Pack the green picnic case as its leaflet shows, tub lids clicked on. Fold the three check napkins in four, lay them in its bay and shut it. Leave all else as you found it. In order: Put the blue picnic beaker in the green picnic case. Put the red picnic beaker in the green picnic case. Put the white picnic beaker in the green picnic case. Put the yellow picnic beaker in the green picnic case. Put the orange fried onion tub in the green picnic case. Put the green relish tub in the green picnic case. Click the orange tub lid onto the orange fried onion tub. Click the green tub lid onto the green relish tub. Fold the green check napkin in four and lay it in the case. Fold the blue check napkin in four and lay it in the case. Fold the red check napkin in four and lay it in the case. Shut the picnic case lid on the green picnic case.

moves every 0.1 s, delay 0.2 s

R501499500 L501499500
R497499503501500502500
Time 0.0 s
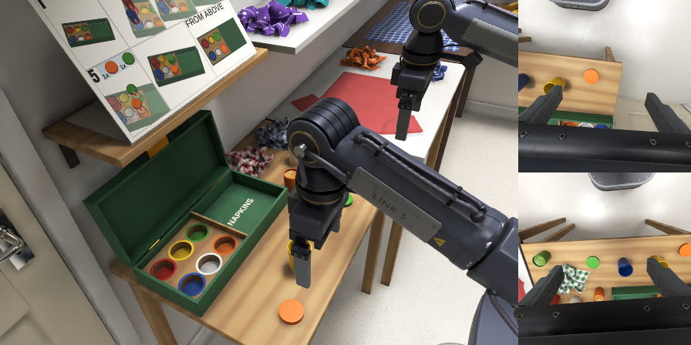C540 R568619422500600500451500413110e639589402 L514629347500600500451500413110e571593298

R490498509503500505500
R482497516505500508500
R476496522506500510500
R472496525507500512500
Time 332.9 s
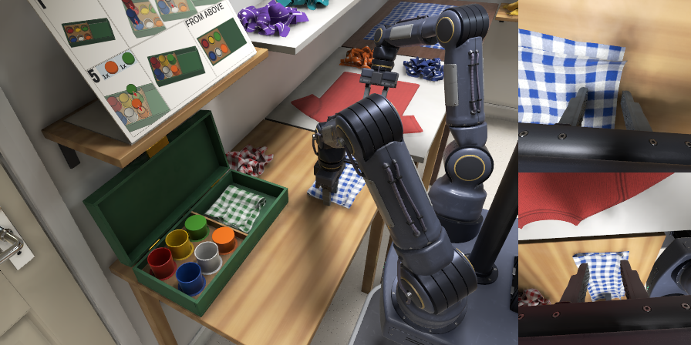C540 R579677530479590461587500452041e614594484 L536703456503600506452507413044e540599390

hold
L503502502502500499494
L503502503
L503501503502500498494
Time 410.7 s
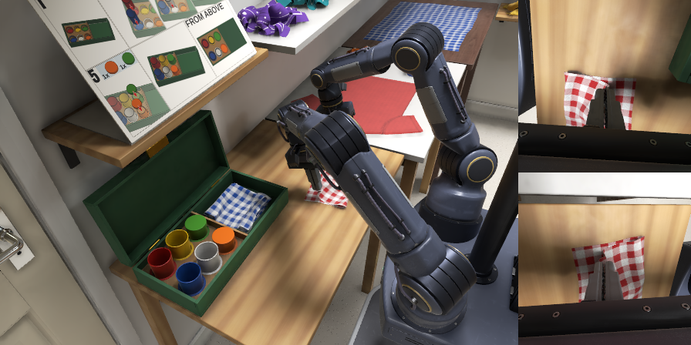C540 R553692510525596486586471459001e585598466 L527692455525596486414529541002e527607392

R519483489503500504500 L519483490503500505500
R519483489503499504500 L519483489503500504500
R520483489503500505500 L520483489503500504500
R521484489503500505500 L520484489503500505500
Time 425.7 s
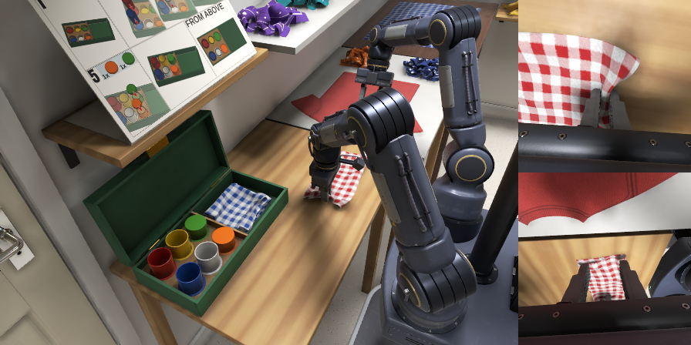C540 R575677530479590462588500452038e609594483 L533704457503600506455507411011e545597392

L501502501501500500495
L501502500501500500495
L501502500501500500495
hold
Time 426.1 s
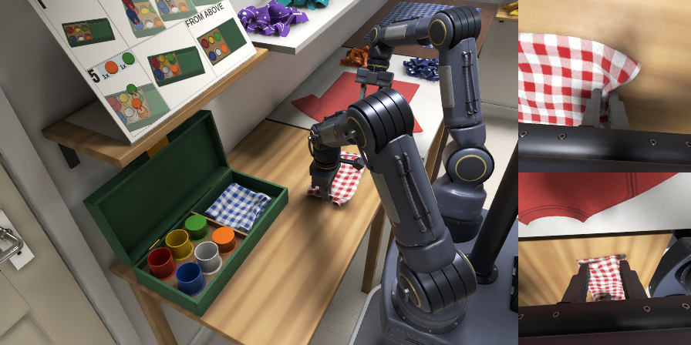C540 R575677530479590462588500452038e609594483 L533704457503600507455508411009e545597392

hold
hold
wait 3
L501495500499500500500
L502490502497499501500
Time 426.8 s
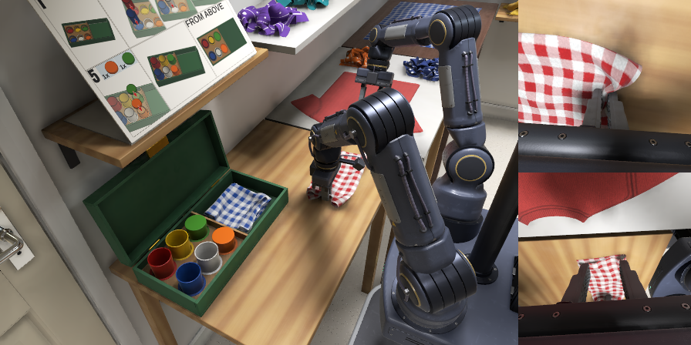C540 R575677530479590462588500452038e609594483 L533704457503600507455508411007e545597392

L503484504496499502500
L505480506495499503500
L506478510
L508480513
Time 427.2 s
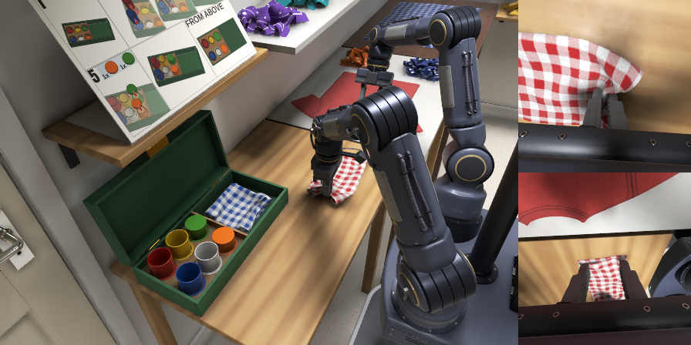C540 R575677530479590462588500452038e609594483 L534699459501600503455503411007e547597393

L510482515
L511483516
L511485517
L511487518
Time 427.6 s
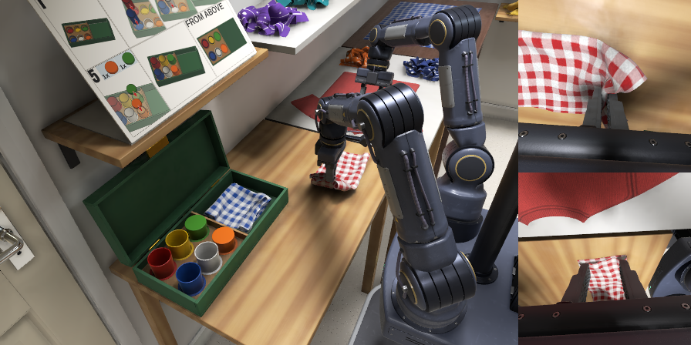C540 R575677530479590462588500452038e609594483 L537691465500600501456501410007e550597395

L512491520
L513495521500501500500
L513497521
L513498520
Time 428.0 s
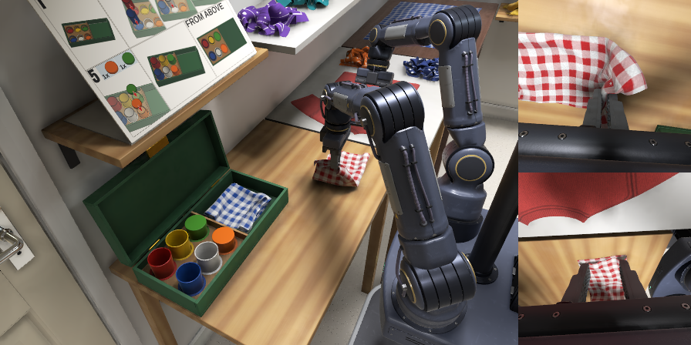C540 R575677530479590462588500452038e609594483 L542686473500600500456500410007e552598400

L513500521
L513503521
L512507520
L511509518
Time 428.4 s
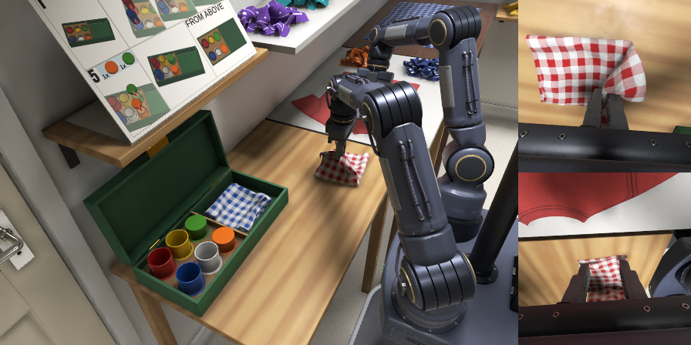C540 R575677530479590462588500452038e610594483 L547686484500600500455500411007e555603410

L510510517
L509509514
L507507510
L505505507
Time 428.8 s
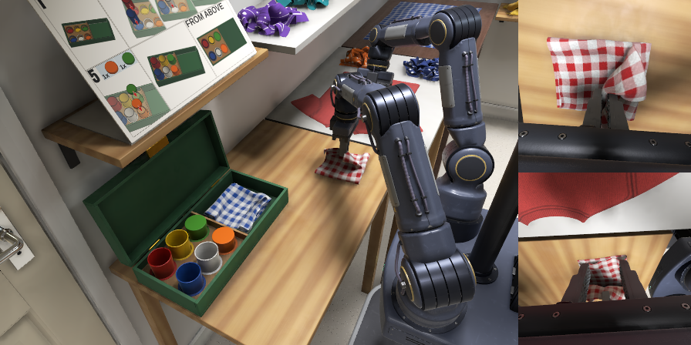C540 R575677530479590462588500452038e610594483 L551690491500600500455500411007e556607415

hold
hold
hold
hold
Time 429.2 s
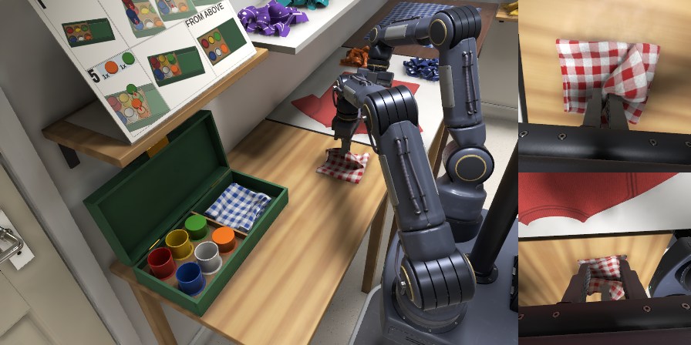C540 R575677530479590462588500452038e610594483 L552692494500600500455500411007e557610419

L501501501
L503503503
L504506506
L505508507
L505509508
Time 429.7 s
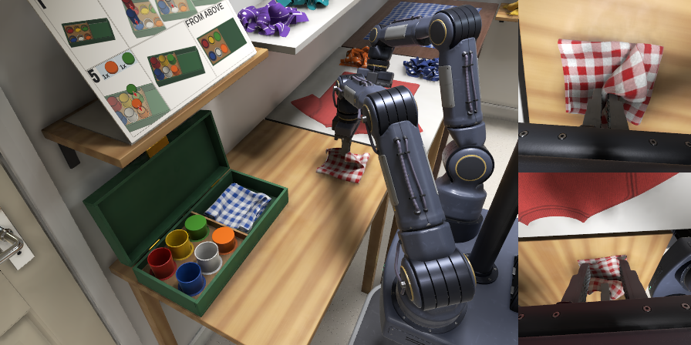C540 R575677530479590462588500452038e610594483 L553693495500600500455500411007e558611419

L506508508500500500500
L506508508
L506507508
L504506507
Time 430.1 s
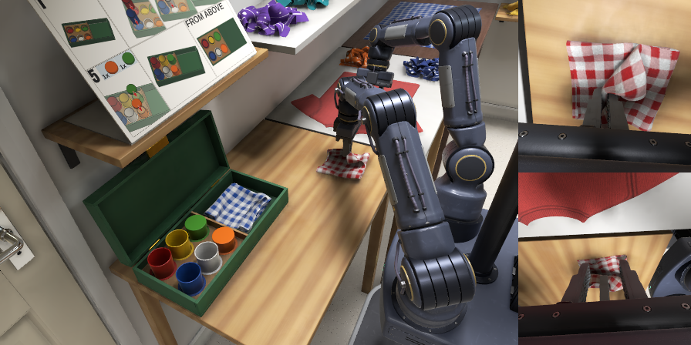C540 R575677530479590462588500452038e610594483 L555697498500600500455500411007e559614423

L503504504
hold
L501500500
hold
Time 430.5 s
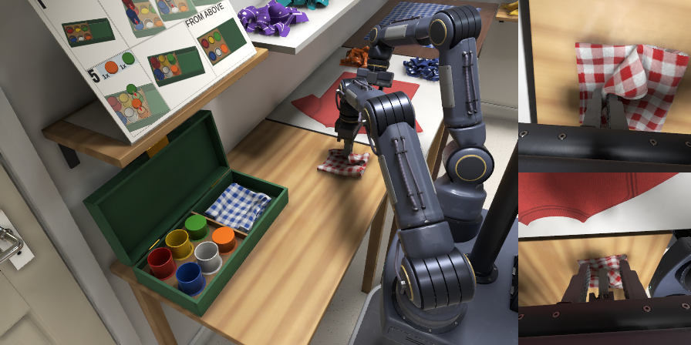C540 R575677530479590462588500452038e610594483 L556700501500600500455500411007e560617426

hold
L500499499500500500521
hold
hold
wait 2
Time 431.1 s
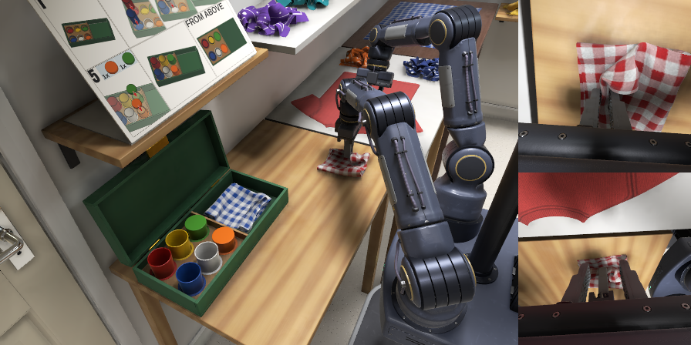C540 R575677530479590462588500452038e610594483 L556700502500600500455500411019e560618427

hold
L502500501
L503500504
L505501507
L507501509
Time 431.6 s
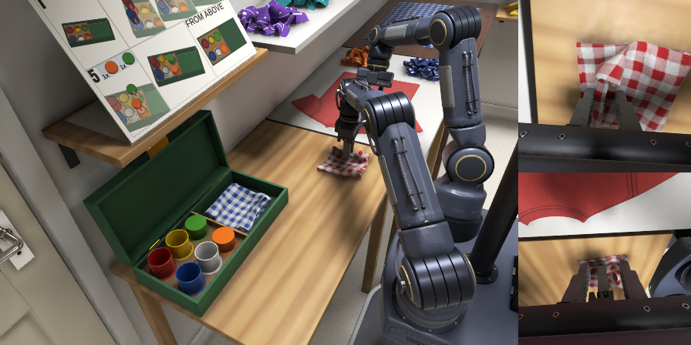C540 R575677530479590462588500452038e610594483 L556700502500600500455500411028e560618427

L507501509
L507500510
L507499510
L507499510
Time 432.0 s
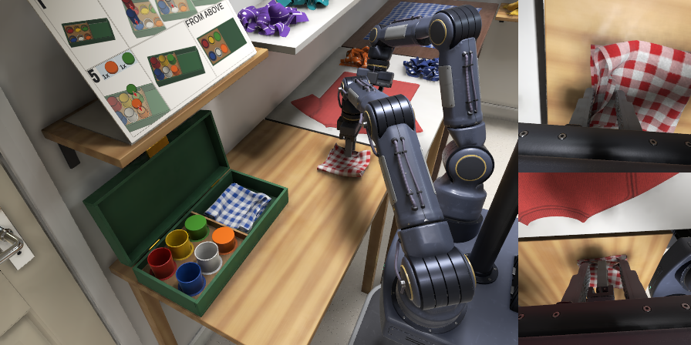C540 R575677530479590462588500452038e610594483 L559700506500600500455500411028e561622430

L507499510
L507499510
L506496509
L504493507
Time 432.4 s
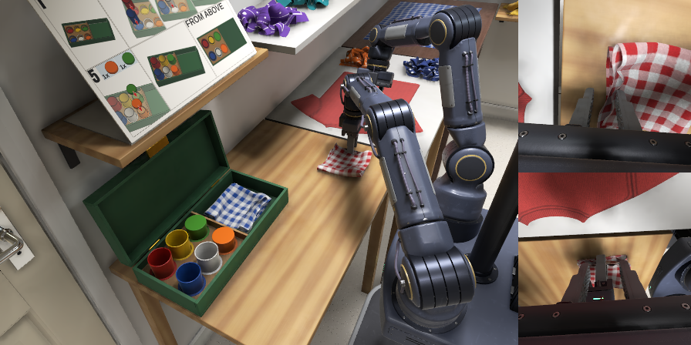C540 R575677530479590462588500452038e610594483 L561700510500600500455500411028e563627434

L503490504
L502490502
L502492501
L501495500
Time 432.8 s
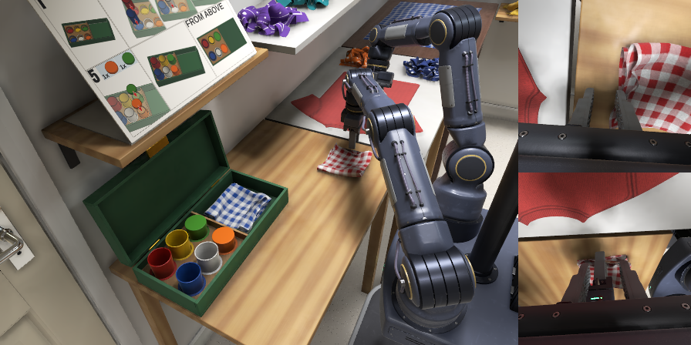C540 R575677530479590462588500452038e610594483 L563698514500600500455500411028e565630436

hold
L500498499
hold
hold
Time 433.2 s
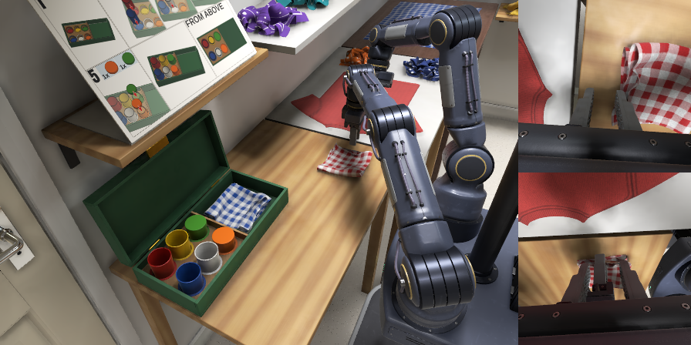C540 R575677530479590462588500452038e610594483 L563696515500600500455500411028e565631436

L498494496501500500503
L496488492501500500507
L494481487
L492479484500500501504
L490481481
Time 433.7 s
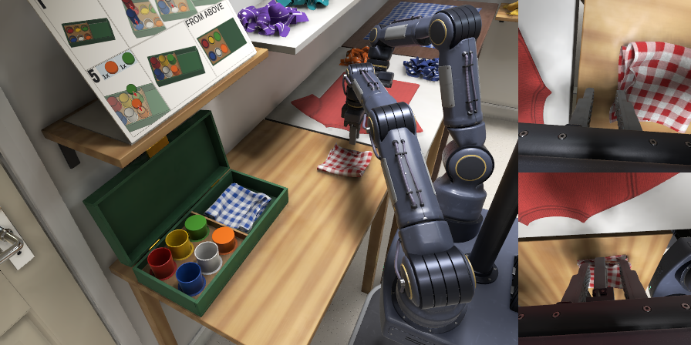C540 R575677530479590462588500452038e610594483 L563694513500600501455501411033e565628435

L488486478
L487491475
L486494474500500500503
L486496473
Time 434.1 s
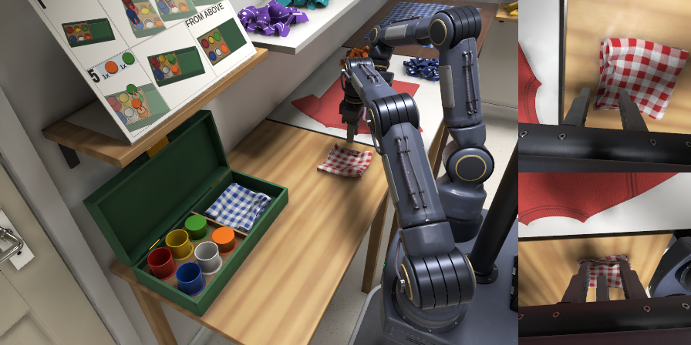C540 R575677530479590462588500452038e610594483 L559686506499600501455500411037e563619428

L486496474
L486496474
L486496474500500500503
L487497477
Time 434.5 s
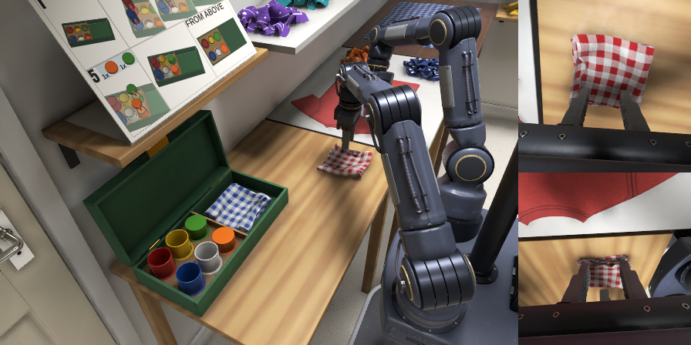C540 R575677530479590462588500452038e610594483 L553685496499600501455500411040e559609418

L489497480
L492498484
L494498488
hold
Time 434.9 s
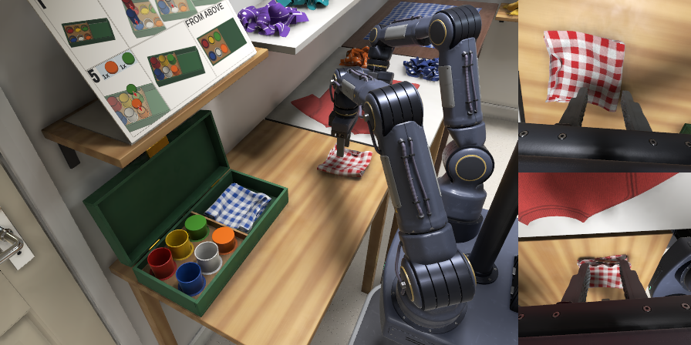C540 R575677530479590462588500452038e609594483 L548684486500600501455501411043e556604410

hold
L501499499
hold
L500500499
